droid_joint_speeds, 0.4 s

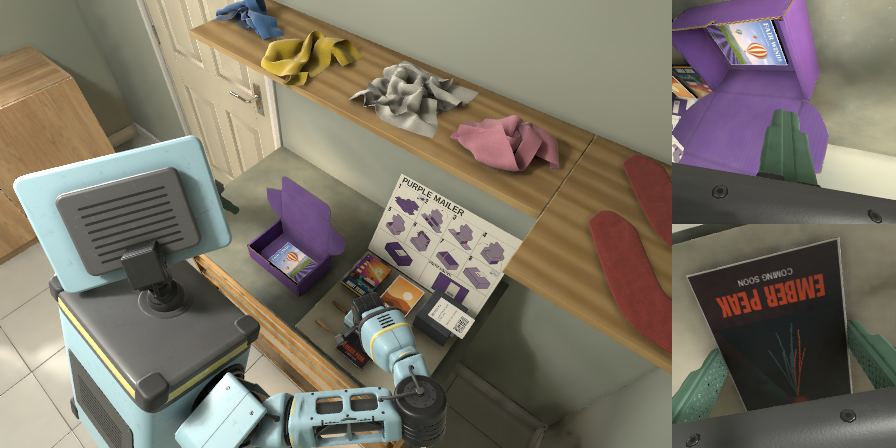R joints 125 52 -123 116 87 -67 62, 431 -264 874, 0 -1 -100, -1 100 -1, 99. L joints 66 76 -31 131 89 -68 24, 439 275 1048, 42 -45 -79, 49 85 -22, 0. Torso joints 440. Base. Camera 27 -499 2015, 47 40 -79, 65 -76 1

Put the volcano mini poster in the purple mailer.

[0.15, 0.04, 0.11, 0.06, 0.16, -0.17, -0.35, 0.17, 0.00, 0.00, 0.00, 0.00, 0.00, 0.00, 0.00, 1.00, 0.000, 0.000, 0.000, 0.000]
